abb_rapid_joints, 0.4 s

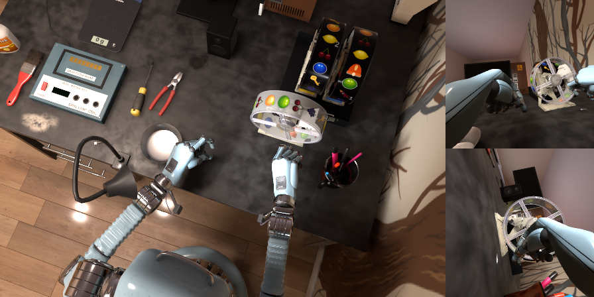R joints 4 10 -6 118 1 -40 -31, 563 -173 68, 54 -43 -72, 80 52 29, 9, tips 17 65 127, 16 112 128, 6 69 81, -9 63 72, -21 61 63. L joints -5 24 -16 121 15 -15 36, 496 82 101, 43 -60 -67, -85 -1 -53, 0, tips 17 -72 127, 16 -106 127, 7 -69 82, -9 -63 72, -21 -60 63. Torso joints 364. Camera 190 -69 1381, 25 9 -96, 33 -95 0
T_ROB_R: MoveAbsJ [3.7,10.0,-6.4,117.8,0.7,-39.7,-31.2], vmax, fine, tool0;
T_ROB_R: g_MoveTo 8.9;
T_ROB_R: Set_thumb [16.6,65.0,126.6];
T_ROB_R: Set_index [16.1,111.9,127.7];
T_ROB_R: Set_middle [6.2,68.9,81.1];
T_ROB_R: Set_ring [-9.5,63.2,72.1];
T_ROB_R: Set_little [-20.5,60.6,63.0];
T_ROB_L: MoveAbsJ [-4.9,24.1,-16.1,121.0,15.1,-15.3,35.7], vmax, fine, tool0;
T_ROB_L: g_MoveTo 0.0;
T_ROB_L: Set_thumb [17.3,-72.0,127.0];
T_ROB_L: Set_index [16.4,-106.0,127.3];
T_ROB_L: Set_middle [6.7,-69.2,81.6];
T_ROB_L: Set_ring [-9.2,-63.1,71.6];
T_ROB_L: Set_little [-20.7,-60.4,62.7];
Set_torso [364.4];

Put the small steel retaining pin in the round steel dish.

T_ROB_R: MoveAbsJ [7.7,12.7,-9.1,117.4,-3.3,-52.0,-32.5], vmax, fine, tool0;
T_ROB_R: g_MoveTo 7.1;
T_ROB_R: Set_thumb [16.0,65.8,126.4];
T_ROB_R: Set_index [16.1,111.8,127.7];
T_ROB_R: Set_middle [6.6,68.0,81.2];
T_ROB_R: Set_ring [-9.9,62.9,71.7];
T_ROB_R: Set_little [-19.7,60.8,63.2];
T_ROB_L: MoveAbsJ [-20.2,23.0,-18.7,118.5,8.1,13.4,28.6], vmax, fine, tool0;
T_ROB_L: Set_thumb [16.8,-76.5,125.8];
T_ROB_L: Set_index [16.1,-103.1,127.4];
T_ROB_L: Set_middle [6.8,-68.8,81.8];
T_ROB_L: Set_ring [-9.3,-63.3,71.8];
T_ROB_L: Set_little [-20.1,-60.4,62.6];
